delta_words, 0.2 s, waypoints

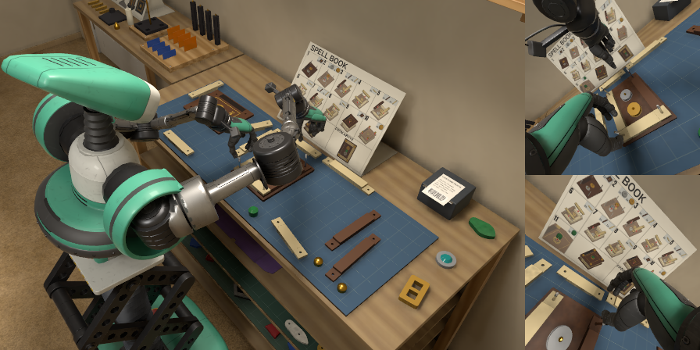R 141 954 1172, -1 100 -2, 76 2 65, 36, tips 15 21 124, 24 72 125, 7 72 125, -10 40 66, -21 39 59. L -63 947 1085, 0 100 0, -77 0 -64, 36, tips 15 -21 124, 23 -72 125, 7 -73 125, -10 -41 66, -22 -39 59. Base. Camera 1081, 0 70 72, 100 0 0

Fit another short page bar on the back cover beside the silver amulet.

R left 2 down 14 away 55 tipaway 1 tipright 1 open 1t500500500i500500500m500500501r500500500l500500500 L left 47 up 3 away 33 tipaway 0 open 1t500500500i500500500m500500500r500500500l500500500 B500500500
